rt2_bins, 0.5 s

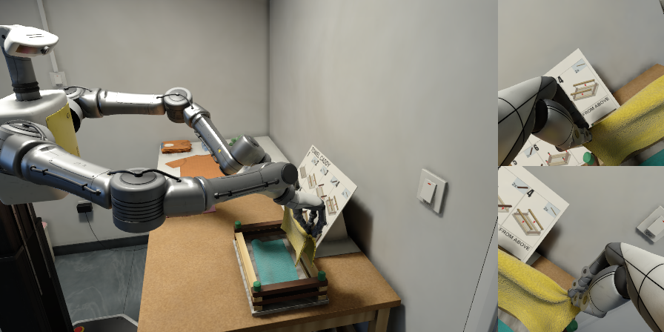R 818 -307 213, 17 0 -99, 99 0 17, 0, tips 17 43 134, 27 48 134, 7 56 138, -11 51 132. L 814 -107 211, 17 -1 -99, -99 0 -17, 0, tips 17 -39 135, 18 -56 136, 7 -55 136, -11 -52 131. Base. Camera 492 -1099 771, 17 90 -39, 98 -20 -2

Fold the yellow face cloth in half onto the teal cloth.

0 164 127 124 128 128 128 255 128 128 128 128 128 128 128 128 128 128 128 128 162 127 123 128 128 128 255 128 128 128 128 128 128 128 128 128 128 128 128 128 128 128
